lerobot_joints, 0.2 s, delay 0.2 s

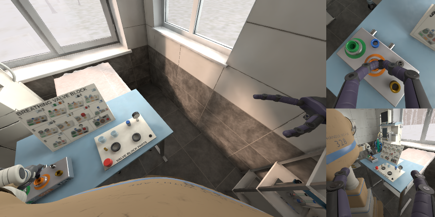R joints 21 78 -8 100 -70 66 132, 301 -305 469, -1 98 -19, 99 -2 -12, 126, tips 0 -74 146, 0 74 147. L joints -22 0 58 112 -15 -70 134, 115 630 111, 10 50 -86, 98 -18 1, 5, tips 0 11 146, 0 -10 146. Torso joints 756. Base. Camera 87 3 729, 62 4 -78, 7 -100 0
{"right_j1.pos": 20.6, "right_j2.pos": 78.0, "right_j3.pos": -8.4, "right_j4.pos": 99.8, "right_j5.pos": -69.8, "right_j6.pos": 65.9, "right_j7.pos": 131.9, "right_grip.pos": 100, "right_thumb_x.pos": 0.0, "right_thumb_y.pos": -74.4, "right_thumb_z.pos": 146.1, "right_index_x.pos": 0.0, "right_index_y.pos": 73.6, "right_index_z.pos": 146.7, "left_j1.pos": -22.5, "left_j2.pos": -0.1, "left_j3.pos": 57.9, "left_j4.pos": 111.8, "left_j5.pos": -15.0, "left_j6.pos": -70.5, "left_j7.pos": 134.3, "left_grip.pos": 4, "left_thumb_x.pos": 0.0, "left_thumb_y.pos": 11.2, "left_thumb_z.pos": 145.6, "left_index_x.pos": 0.0, "left_index_y.pos": -10.3, "left_index_z.pos": 146.1, "t1.pos": 755.6, "forward.pos": 0.0, "left.pos": 0.0, "turn_left.pos": 0.0}

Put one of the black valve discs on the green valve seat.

{"right_j1.pos": 20.6, "right_j2.pos": 78.1, "right_j3.pos": -8.4, "right_j4.pos": 99.8, "right_j5.pos": -69.8, "right_j6.pos": 66.0, "right_j7.pos": 131.8, "right_grip.pos": 100, "right_thumb_x.pos": 0.0, "right_thumb_y.pos": -74.4, "right_thumb_z.pos": 146.1, "right_index_x.pos": 0.0, "right_index_y.pos": 73.6, "right_index_z.pos": 146.8, "left_j1.pos": -21.5, "left_j2.pos": 7.4, "left_j3.pos": 63.2, "left_j4.pos": 100.4, "left_j5.pos": -7.6, "left_j6.pos": -72.2, "left_j7.pos": 139.1, "left_grip.pos": 0, "left_thumb_x.pos": 0.0, "left_thumb_y.pos": 3.9, "left_thumb_z.pos": 141.8, "left_index_x.pos": 0.0, "left_index_y.pos": 1.4, "left_index_z.pos": 140.4, "t1.pos": 755.8, "forward.pos": 0.0, "left.pos": -0.1, "turn_left.pos": 0.0}
